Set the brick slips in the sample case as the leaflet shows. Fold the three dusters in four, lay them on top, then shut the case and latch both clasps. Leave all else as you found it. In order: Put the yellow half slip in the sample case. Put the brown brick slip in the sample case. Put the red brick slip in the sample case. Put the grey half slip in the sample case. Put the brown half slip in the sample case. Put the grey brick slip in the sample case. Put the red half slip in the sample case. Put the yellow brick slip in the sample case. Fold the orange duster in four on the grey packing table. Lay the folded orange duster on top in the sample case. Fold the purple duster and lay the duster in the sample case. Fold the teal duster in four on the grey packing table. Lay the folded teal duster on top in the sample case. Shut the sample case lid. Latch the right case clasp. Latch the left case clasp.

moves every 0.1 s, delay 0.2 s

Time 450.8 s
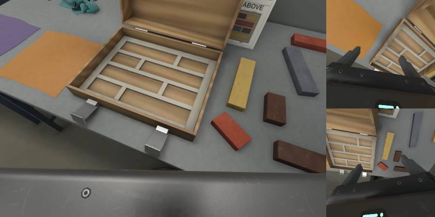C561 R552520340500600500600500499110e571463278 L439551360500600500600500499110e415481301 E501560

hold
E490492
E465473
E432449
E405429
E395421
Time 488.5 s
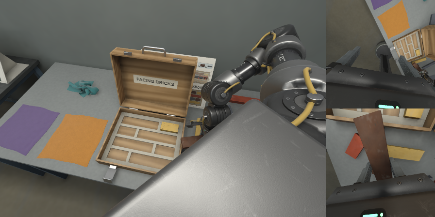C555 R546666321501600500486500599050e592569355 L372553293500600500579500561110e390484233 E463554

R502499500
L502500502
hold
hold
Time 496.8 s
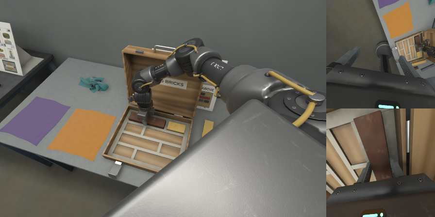C555 R476688361500600500527501596050e524582360 L372553294500600500579500561110e389484232 E463554

hold
R500501501
R501501500
hold
R501502499
hold
R500502499
hold
R499501499
hold
R498502500
hold
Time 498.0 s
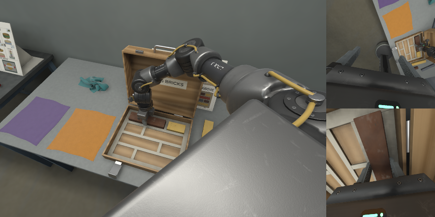C555 R475688361500600500527500596050e524582360 L372553294500600500579500561110e389484232 E463554

R499501501
R500498500500500500500
R500499500
R500501499
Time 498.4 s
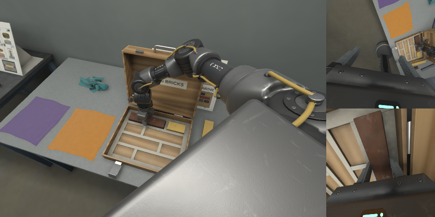C555 R475689361500600500527500596050e524582359 L372553294500600500579500561110e390483232 E463554

R500502499
R500502500501500499500
R500502500
R500503500
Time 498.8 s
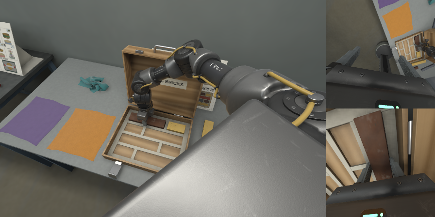C555 R475690361500600500527500596050e523583359 L372553294500600500579500561110e389484232 E463554

R501503500
hold
hold
R501502500500500500500
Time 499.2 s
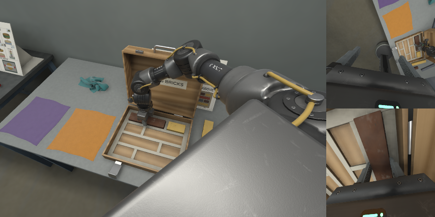C555 R475690362500600500527500596050e523583359 L372553294500600500579500561110e389484232 E463554

hold
R500499500
hold
hold
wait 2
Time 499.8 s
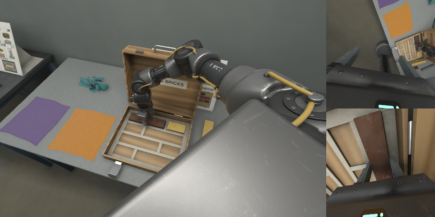C555 R475690361500600500527500596050e523583359 L372553294500600500579500561110e390483232 E463554

R500500500500500500510
R500500500500500500507
hold
hold
hold
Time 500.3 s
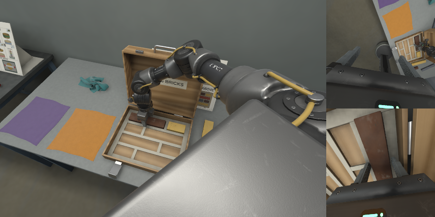C555 R475690361500600500527500596059e523583359 L372553294500600500579500561110e390484232 E463554

hold
hold
hold
R501500500
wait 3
R500493500
R500485500
R501475499
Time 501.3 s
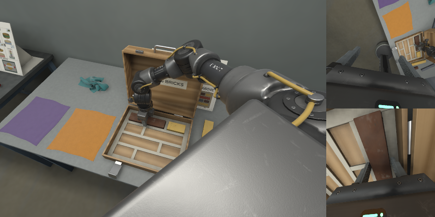C555 R475690361500600500527500596057e524583359 L372553294500600500579500561110e390484232 E463554

R502468496500500500504
R508464487
R516464477500500500506e520478510
R526468471e527479510
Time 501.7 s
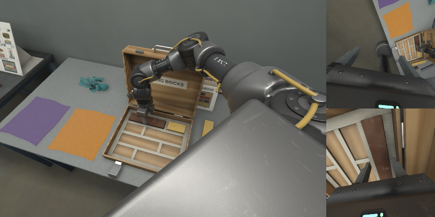C555 R476679360500600500527500596061e527577361 L372553294500600500579500561110e390484232 E463554

R534475470
R541484473
R546489476
R549493479
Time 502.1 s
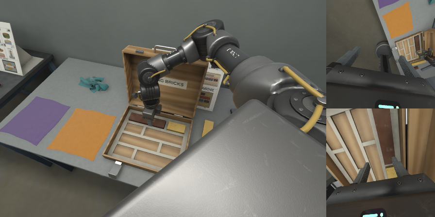C555 R487667349500600501527499596063e537569365 L372553294500600500579500561110e390484232 E463554

R549494480
R549495480
R549496481e542497495
R550497482e545496493
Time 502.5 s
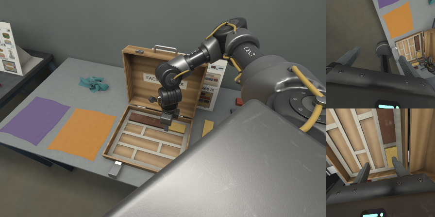C555 R507664341500600501527499596063e553568366 L372553294500600500579500561110e389484232 E463554

R550497483e547496490
R551497483e550495487
R551496485
R551496488
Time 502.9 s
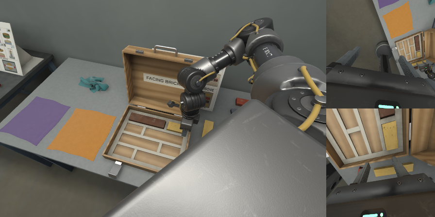C555 R528662334500600501527499596063e572567363 L372553294500600500579500561110e390484232 E463554

R552496492
R553496498
R552496504
R551497509
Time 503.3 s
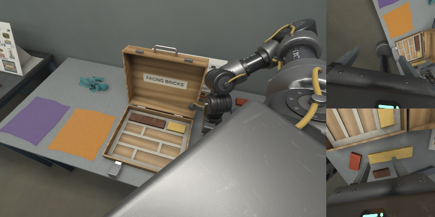C555 R549661330500600500527500596063e596564354 L372553294500600500579500561110e390484232 E463554

R550497513
R550497517
R548497519
R548497521
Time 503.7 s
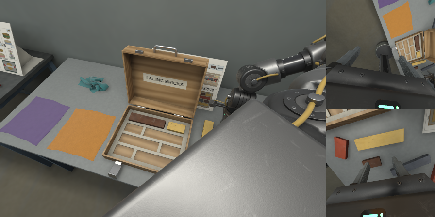C555 R570659334500600500527500596063e619556336 L372553294500600500579500561110e389484232 E463554

R547497523e520490469
R547498525e516495474
R545498527
R545498528
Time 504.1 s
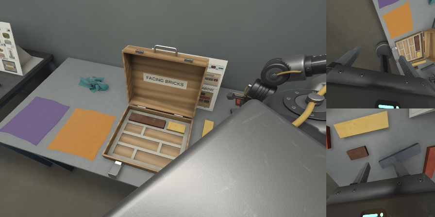C555 R590658343500600500527500596063e630549321 L372552294500600500579500561110e390483232 E463554

R543498530500500500503
R541498532
R539498534500500499504
R538499536
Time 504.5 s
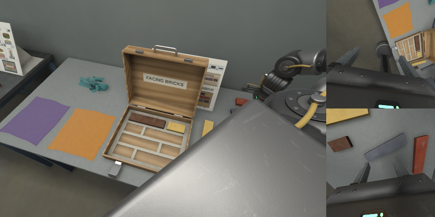C555 R608658355499600500527501596063e633547316 L372553294500600500579500561110e389484232 E463554

R536499538
R535499540
R533499540501500500504
R529499538
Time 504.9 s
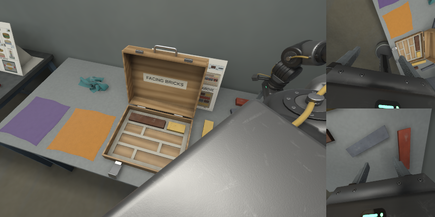C555 R623657370500600499527501596067e630548322 L372553294500600500579500561110e389484232 E463554

R524499534
R519500528
R515500524500500499500
R511500518
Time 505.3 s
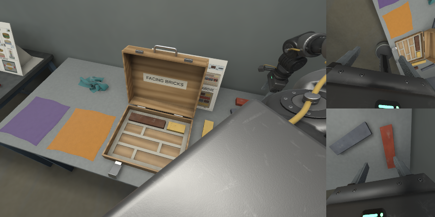C555 R634657385499600500526500596071e622553332 L372553294500600500579500561110e389483232 E463554

R508499514
hold
R501500502
hold
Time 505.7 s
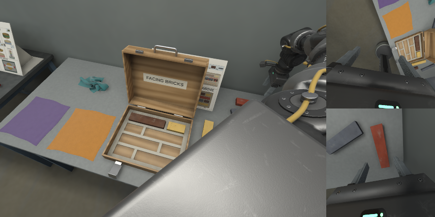C555 R639657392499600500526501596071e614559341 L372553294500600500579500561110e389483232 E463554

hold
hold
R500502500 L500503500
R500508500e501506500 L500509500e500508500
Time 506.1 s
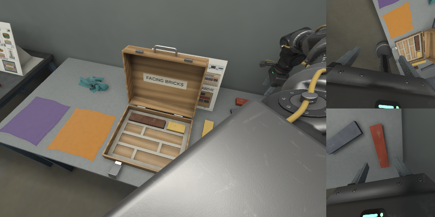C555 R639657392500600500526500596071e613559342 L372553294500600500579500561110e389484232 E463554

R500517500e501515500 L500517500e500517500
R500524500e500522500 L499524500e499524500
R500528500e499525501 L500527500e496525499
R500526500e499524501 L500526500e497524499
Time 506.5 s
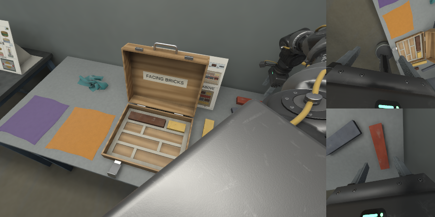C555 R639657393500600500526500596071e613558342 L372553294500600500579500561110e389483232 E463554

R500522500e500522500 L499523500e500522500
R500519500e501521499 L499520499e501521500
R500516500e502520498 L500517499e503520500
R501509499e502513498 Le504513501
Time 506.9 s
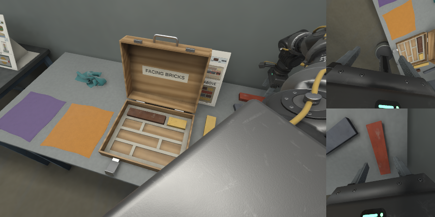C555 R639658392500600500526500596071e613558342 L372555294500600500579500561110e388483232 E463554

hold
hold
L500501499
hold
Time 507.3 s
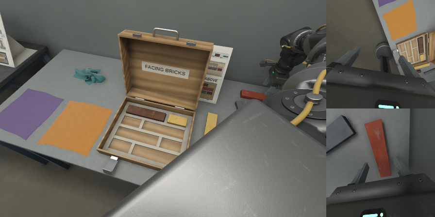C555 R639656392500600500527500596071e613559341 L372552294500600500579500561110e389484232 E463554

hold
hold
hold
hold
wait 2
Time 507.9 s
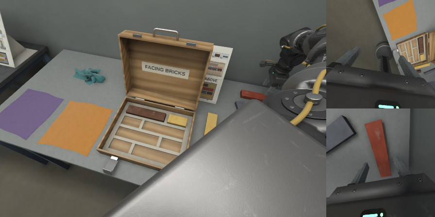C555 R639657392500600500526500596071e613559341 L372553294500600500579500561110e389484232 E463554

R500506500
R500514501
R501524501
R501529501501501499495
R500528500
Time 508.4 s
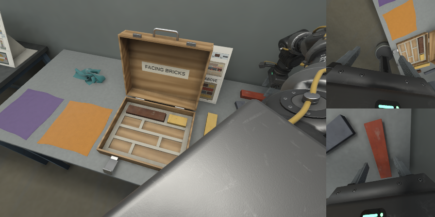C555 R639659393500600500526500596071e612560343 L372553294500600500579500561110e389484232 E463554

R500523500500500500492
R501517500
R500512500
R500506500
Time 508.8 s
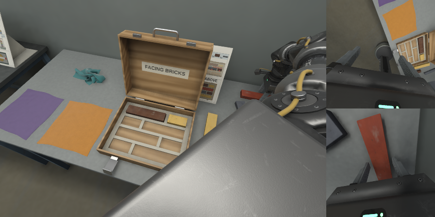C555 R639670393500600500527500596063e608568344 L372553294500600500579500561110e389484232 E463554

hold
hold
hold
hold
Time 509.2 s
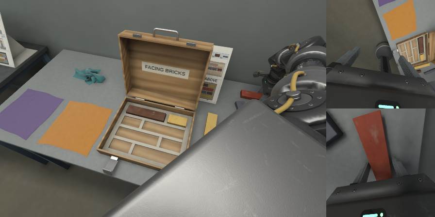C555 R639674393500600500527500596063e606571345 L372553294500600500579500561110e389484232 E463554

R500500500500500500460
R500500500500500500460
R500500500500500500460
R500500500500500500460
R500500500500500500490
R500500500500500500490
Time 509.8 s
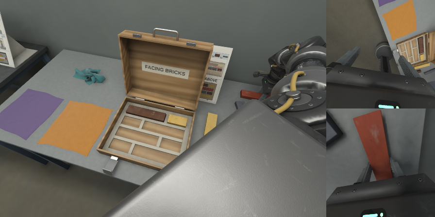C555 R639674393500600500527500596050e606571345 L372553294500600500579500561110e389484232 E463554

R500500500500500500490
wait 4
R499493499
R499484499
R500473497
R497465493
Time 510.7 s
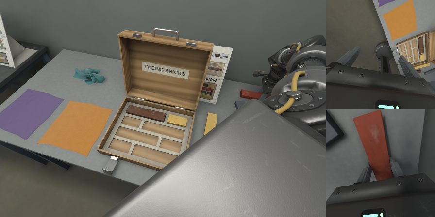C555 R639673393500600500527500596050e607571345 L372553294500600500579500561110e389484232 E463554

R488465482
R478469471
R470475464
R466481462
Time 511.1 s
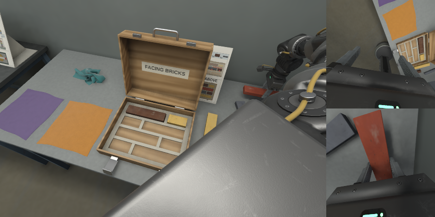C555 R636660388501600500527500596050e615559339 L372553294500600500579500561110e389484232 E463554

R462487462e523487467
R461491463e519492471
R459495464
R458497465
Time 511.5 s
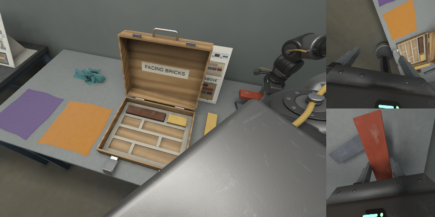C555 R622653373501600500527500596050e628549324 L372553294500600500579500561110e389484232 E463554

R457498466
R457499467
R455499468
R455499470
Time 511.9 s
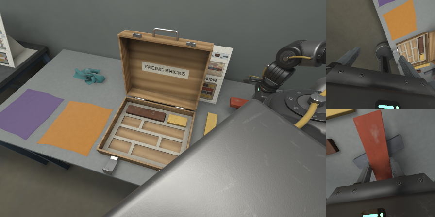C555 R608653361501600500527500596050e632547317 L372553294500600500579500561110e389484232 E463554

R455499471e495507511
R453499472
R452499475
R452499476500500500500
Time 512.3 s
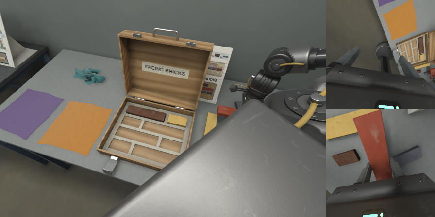C555 R588653346501600500527500596050e631548320 L372553294500600500579500561110e389484232 E463554

R451499479
R450499481
R448499486
R447499490
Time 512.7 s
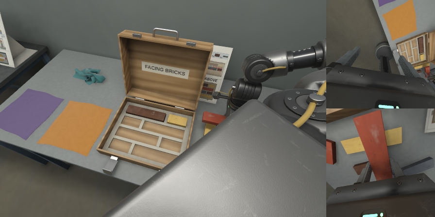C555 R568653337501600501527499596050e622553332 L372553294500600500579500561110e389484232 E463554

R447500494e442517545
R446500498e436512542
R446501500e432508537
R447502501e433503531
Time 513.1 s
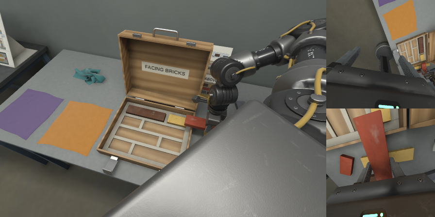C555 R547653333500600500527499596050e602561350 L372553294500600500579500561110e389484232 E463554

R446503502e433498526
R447503504e434495519
R448505505e441498513
R450508506e448504507 L500500499
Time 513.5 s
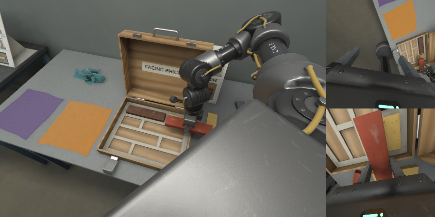C555 R525655334501600500527500596050e574563363 L372553294500600500579500561110e389484232 E463554

R457512506e458507503
R464516505
R475519504
R484520503
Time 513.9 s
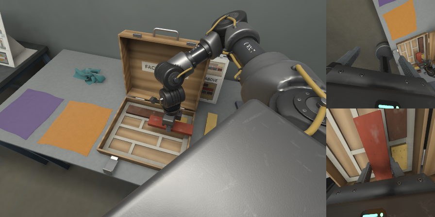C555 R507659336501600500527500596050e552564367 L372553294500600500579500561110e390484232 E463554

R491516503
R494511502
R497505501
hold
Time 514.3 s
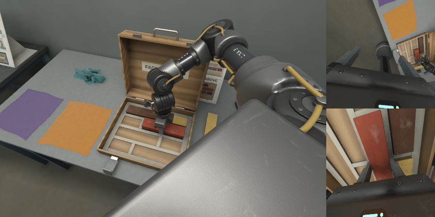C555 R499668338501600500527500596050e544570366 L372553294500600500579500561110e389484232 E463554

R500499500
hold
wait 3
R501498498
R501499498
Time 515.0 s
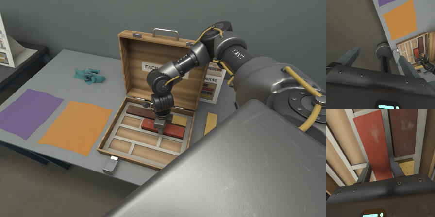C555 R498669338500600500527500596050e544571365 L372553294500600500579500561110e389484232 E463554

R501499498
hold
hold
hold
R500499500
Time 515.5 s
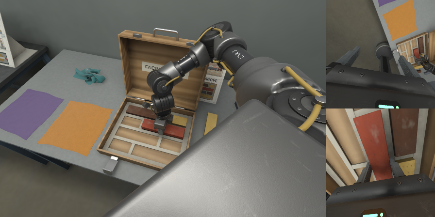C555 R498669338500600500527500596050e544571365 L372553294500600500579500561110e389484232 E463554

R500500500
R500501500
R500501500
R500501500
R500501500
R500501499
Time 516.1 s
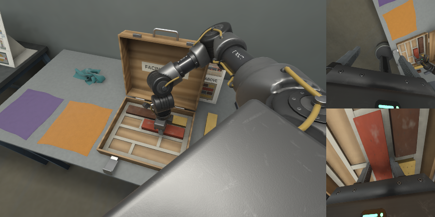C555 R498670338500600500527500596050e544572365 L372553294500600500579500561110e389484232 E463554

R500501499
R500501499
R500501500
R500501500
